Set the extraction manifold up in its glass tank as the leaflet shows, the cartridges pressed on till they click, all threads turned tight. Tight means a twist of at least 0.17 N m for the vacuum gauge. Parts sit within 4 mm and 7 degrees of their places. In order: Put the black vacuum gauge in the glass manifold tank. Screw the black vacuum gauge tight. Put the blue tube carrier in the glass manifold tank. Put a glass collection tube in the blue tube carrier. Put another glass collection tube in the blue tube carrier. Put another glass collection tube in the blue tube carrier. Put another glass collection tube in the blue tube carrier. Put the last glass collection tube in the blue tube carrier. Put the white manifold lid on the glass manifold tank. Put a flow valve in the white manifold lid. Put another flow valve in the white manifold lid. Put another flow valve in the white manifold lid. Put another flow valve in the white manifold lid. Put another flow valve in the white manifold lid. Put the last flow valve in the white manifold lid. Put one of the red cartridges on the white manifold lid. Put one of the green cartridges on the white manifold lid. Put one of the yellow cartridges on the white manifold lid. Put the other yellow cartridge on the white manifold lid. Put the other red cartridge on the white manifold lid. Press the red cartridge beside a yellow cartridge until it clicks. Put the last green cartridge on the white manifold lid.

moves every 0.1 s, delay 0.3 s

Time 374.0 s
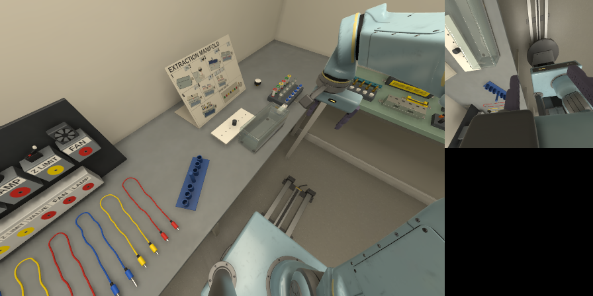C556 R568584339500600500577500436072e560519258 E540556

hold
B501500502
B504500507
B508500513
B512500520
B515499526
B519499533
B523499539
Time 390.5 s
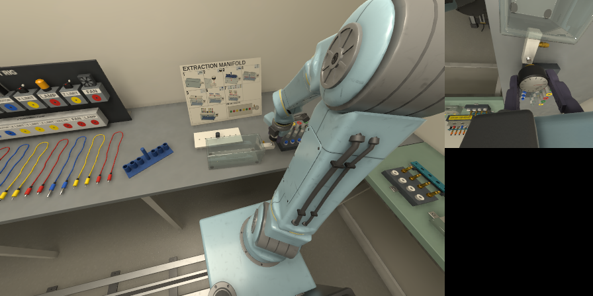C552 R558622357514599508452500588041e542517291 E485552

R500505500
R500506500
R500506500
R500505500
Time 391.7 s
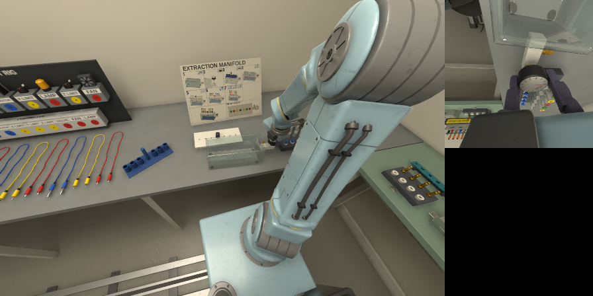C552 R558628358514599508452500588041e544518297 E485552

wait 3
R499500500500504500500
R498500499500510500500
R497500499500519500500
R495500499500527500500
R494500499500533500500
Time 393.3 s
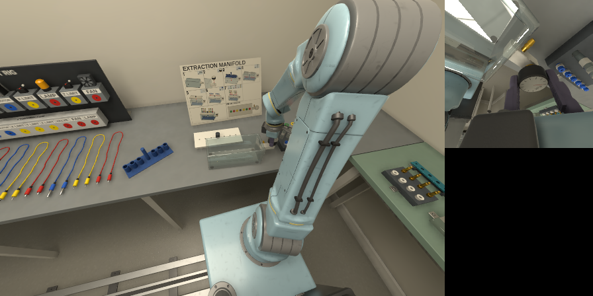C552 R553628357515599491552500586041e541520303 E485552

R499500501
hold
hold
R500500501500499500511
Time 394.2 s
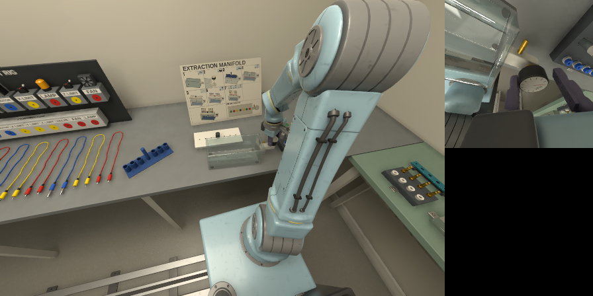C552 R552628358513598488566500575052e541520305 E485552

R501500496501486502500
R503499496502477503500
R505500497502470504500
R507500498502464505500
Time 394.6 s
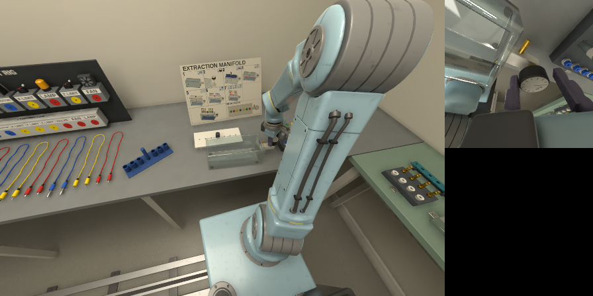C552 R552628357513599490561500579052e541520304 E485552

R508501499501462505500
R508501500501462505500
R507500500500465505500
R506500501499468504500
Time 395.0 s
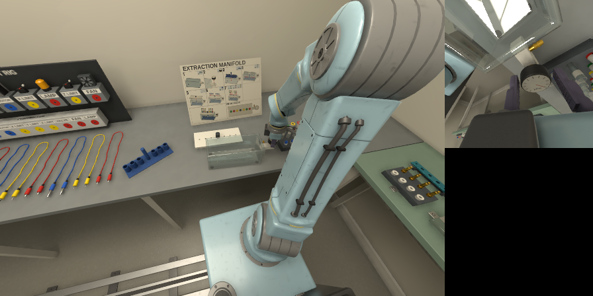C552 R555628356509600498517501598052e543519300 E485552

R505500502499473504500
R503500503499481503500
R501500504499489501486
R499500503500495501500
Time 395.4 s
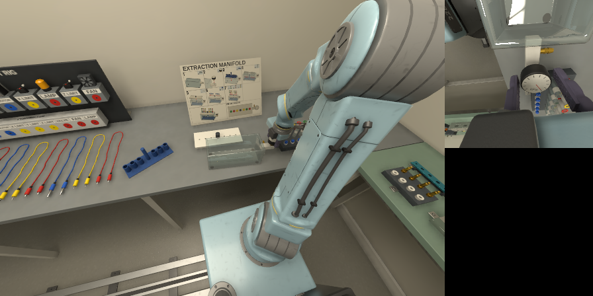C552 R558629356502600500466500594052e546519299 E485552

hold
R500500500500500500500
hold
hold
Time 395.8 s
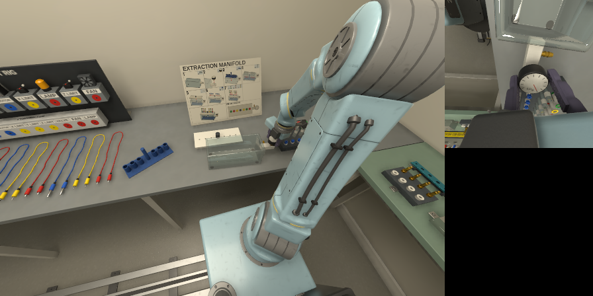C552 R558628357499600500453500588041e547519300 E485552

R498500499500509500496
R497500499500519500500
R494500499500532500500
R492500499500543500500
R492500501500548500500
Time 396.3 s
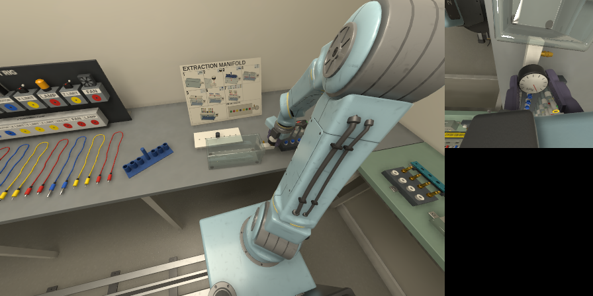C552 R558628357499600500458500591041e547519300 E485552

R492500502500549500500
R492500504500550500500
R493500506500550500500
R494500507500549500500
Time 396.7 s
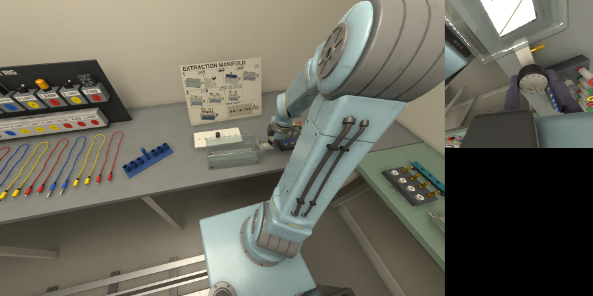C552 R555628357500600500515500599041e545519300 E485552

R495500508500549500500
R497500509500550500500
R499500509500549500500
R501500510500549500500
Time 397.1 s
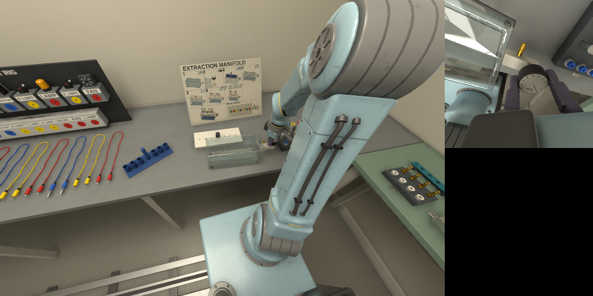C552 R552629358500600500578500563041e542519301 E485552

R502500510500548500500
R504500509500550500500
R505500509500549500500
R507500507500548500500
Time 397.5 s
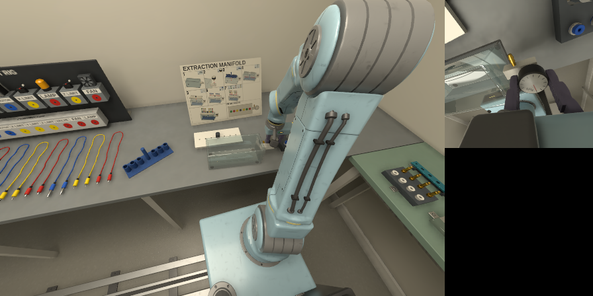C552 R550629362500600500600500494041e540520304 E485552

R508500506500548500500
R509500505500549500500
R510500503500549500500
R510500501500549500500
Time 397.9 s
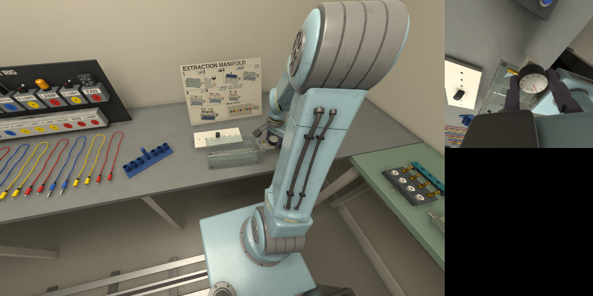C552 R552629365500600499569499427041e538521307 E485552

R510500500500548500500
R510500498500549500500
R510500497500547500500
R507500496500536500500
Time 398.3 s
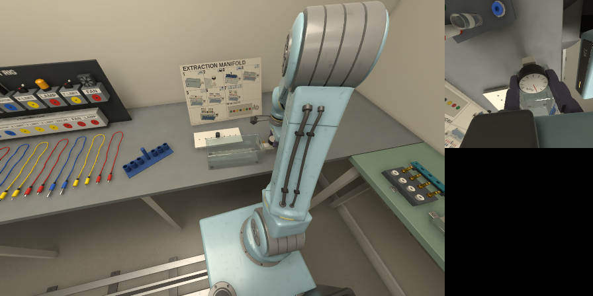C552 R555629367500600499502499400041e535522309 E485552

R505500497500525500500
R503500498500513500500
hold
hold
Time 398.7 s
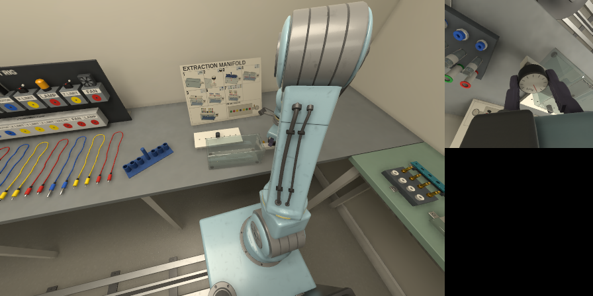C552 R558629366500600500439500420041e533522310 E485552

R501500499500499500511
hold
hold
hold
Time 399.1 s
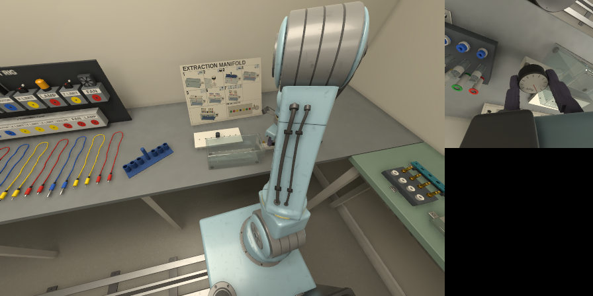C552 R559629366500600500430500428041e532522310 E485552

R500500501500498500500
R500500504500491500500
R498500506500480500500
R495500506500465500500
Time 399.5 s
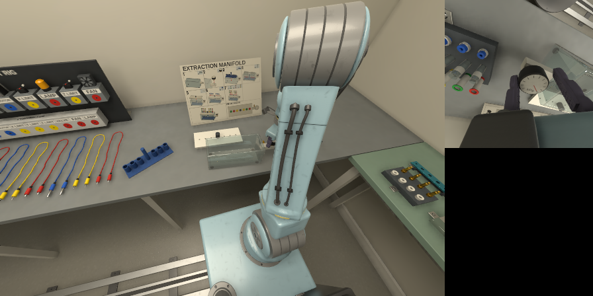C552 R559629365500600500431500428052e533522310 E485552

R491500505500453500500
R490500503500448500500
R489500501500447500500
R489500498500447500500
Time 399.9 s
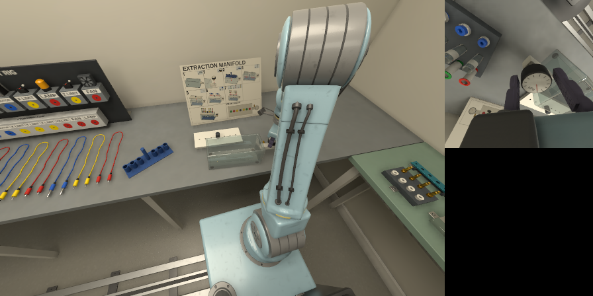C552 R558629367500600500456500410052e534523311 E485552

R489500496500447500500
R491499494500447500500
R492499492500446500500
R494500490500448500500
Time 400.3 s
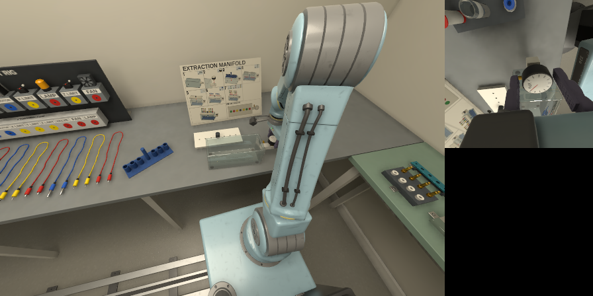C552 R553629368500600499534499406052e536522310 E485552

R496500490500448500500
R498500490500449500500
R500500490500449500500
R502500490500449500500
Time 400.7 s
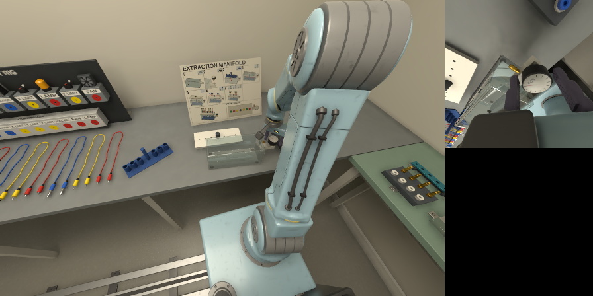C552 R550629364500600499591500459052e539521306 E485552

R504500490500449500500
R505500491500451500500
R507500492500452500500
R508500494500453500500
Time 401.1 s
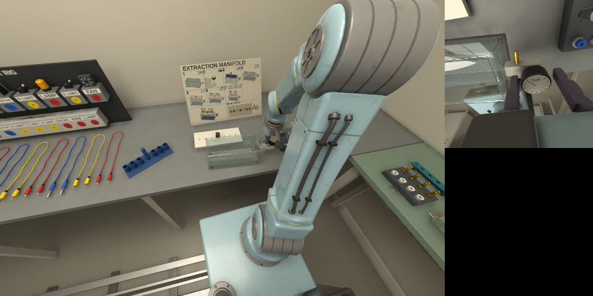C552 R550629360500600499593500536052e541519302 E485552

R509500496500453500500
R509500498500454500500
R510500500500452500500
R510500501500454500500
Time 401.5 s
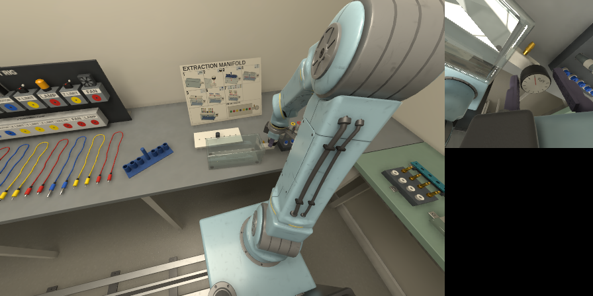C552 R553629357500600500545500589052e543519299 E485552

R507500503500463500500
R503500505500475500486
R501500504500488500500
hold
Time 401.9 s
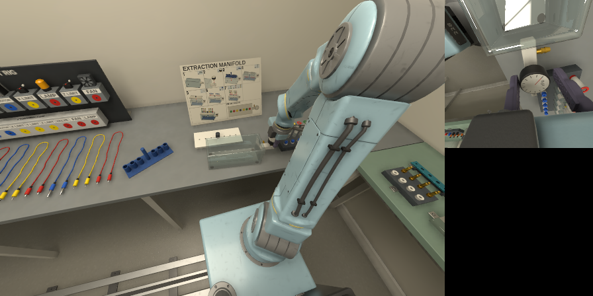C552 R557629356500600500477500597052e546519299 E485552

hold
hold
R500500501500500500496
hold
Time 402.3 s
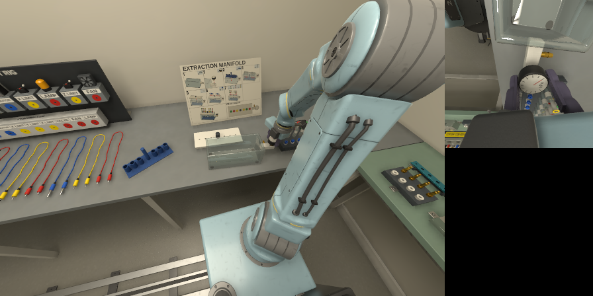C552 R558629357500600500455500589041e547519300 E485552

hold
R498500500500509500500
R497500499500520500500
R494500499500533500500
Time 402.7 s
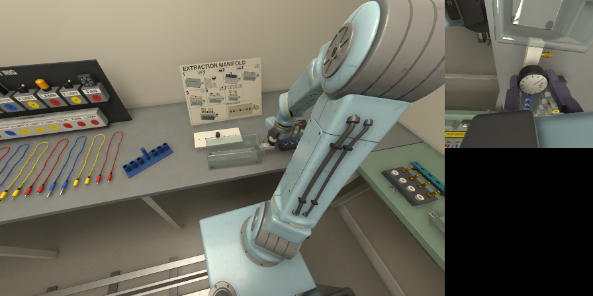C552 R558629357500600500454500589041e547519300 E485552

R492500499500544500500
R492500501500548500500
R492500502500549500500
R492500504500549500500
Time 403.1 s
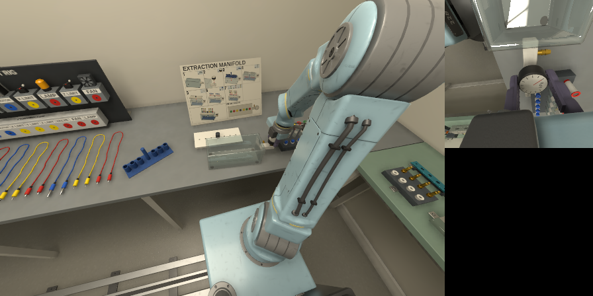C552 R556629357500600499481501598041e546519300 E485552

R493500505500549500500
R494500506501549500500
R495500507501550500500
R497500507500549500500
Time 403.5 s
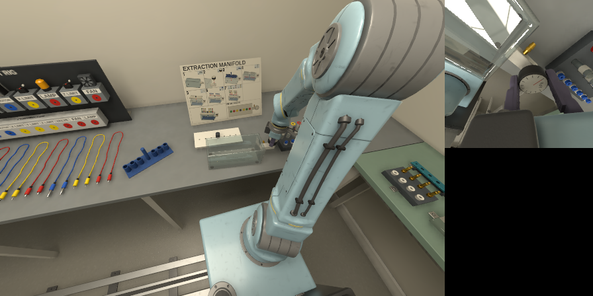C552 R553629358500600499552501586041e543519300 E485552

R498500508500548500500
R500500508500550500500
R501500508500550500500
R503500507500550500500
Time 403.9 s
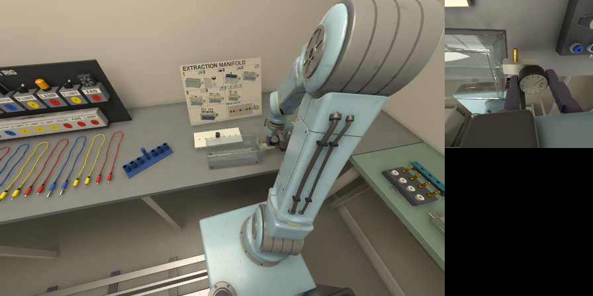C552 R550629360500600499596500529041e541520303 E485552

R504500507500550500500
R505500506500548500500
R506500505500548500500
R507500503500549500500
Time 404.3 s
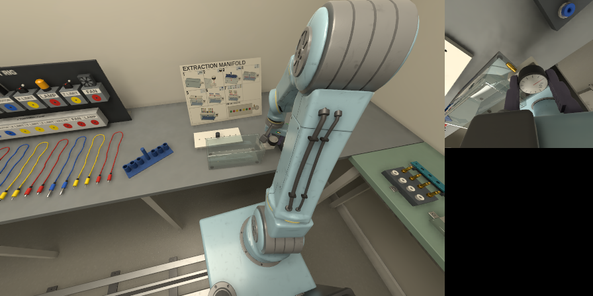C552 R551629364500600499589500455041e539520306 E485552

R507500502500549500500
R508500501500549500500
R508500499500549500500
R507500498500548500500
